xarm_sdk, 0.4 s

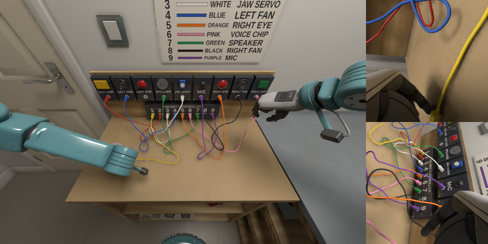R 491 -272 196, 35 -24 -91, 57 82 -1, 11, tips 15 28 124, 15 66 126, 6 43 74. L 414 289 14, -16 58 -80, -97 -26 0, 11, tips 14 -28 124, 16 -65 125, 7 -44 74. Base. Head 0 46. Camera 177 0 494, 70 0 -72, 0 -100 0
right.set_servo_cartesian([490.6, -272.0, 196.4, -179.7, 25.1, 145.6])
right.set_gripper_position(97)
right.move_thumb(15.2, 28.5, 124.3)
right.move_index(15.3, 65.6, 125.9)
right.move_middle(6.5, 43.4, 73.9)
left.set_servo_cartesian([414.1, 288.7, 14.0, 179.7, 36.7, -75.2])
left.set_gripper_position(99)
left.move_thumb(14.5, -28.2, 124.3)
left.move_index(15.6, -65.3, 125.1)
left.move_middle(6.5, -43.6, 74.3)
base.move(0.0, 0.0, 0.0)
head.move(0.0, 45.9)

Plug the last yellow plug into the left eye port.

right.set_servo_cartesian([490.7, -272.0, 196.3, -179.6, 25.1, 145.6])
right.set_gripper_position(96)
right.move_thumb(15.4, 28.7, 124.3)
right.move_index(15.1, 65.8, 125.7)
right.move_middle(6.4, 43.5, 74.0)
left.set_servo_cartesian([414.2, 288.7, 11.9, 179.7, 36.7, -75.2])
left.set_gripper_position(32)
left.move_thumb(15.1, -34.2, 124.3)
left.move_index(15.4, -60.4, 125.2)
left.move_middle(6.6, -43.2, 73.7)
head.move(0.1, 45.9)
